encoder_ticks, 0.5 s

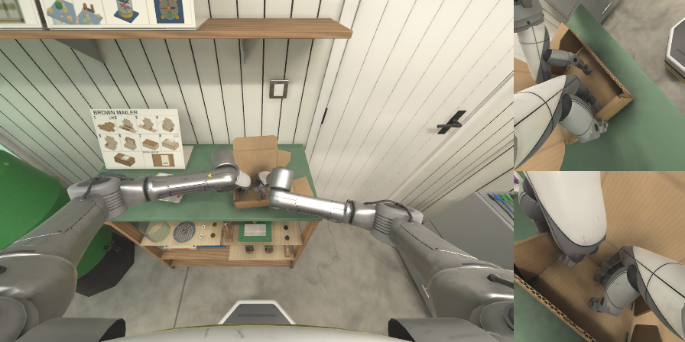R joints 41 30 -69 98 19 -61 67, 612 -17 18, -4 11 -99, 96 29 -1, 33, tips 14 25 134, 24 73 135, 7 74 133, -11 76 131. L joints 51 37 -72 103 50 -67 -14, 596 95 37, 20 40 -90, -11 92 38, 6, tips 17 -37 132, 17 -69 134, 7 -49 68, -11 -46 60. Torso joints 858. Base. Head 0 48. Camera 131 0 695, 67 0 -74, 0 -100 0
2518,2392,1258,3169,2259,1359,2815,33,14,25,134,24,73,135,7,74,133,-11,76,131,2626,2474,1234,3222,2617,1289,1893,6,17,-37,132,17,-69,134,7,-49,68,-11,-46,60,858,0,0,2048,2048,2593

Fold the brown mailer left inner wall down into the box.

2506,2387,1254,3150,2250,1380,2816,30,14,28,134,24,74,135,7,75,135,-11,77,131,2603,2500,1253,3244,2616,1328,1889,0,15,-66,120,25,-27,111,7,-49,68,-11,-46,60,857,0,0,2048,2048,2593
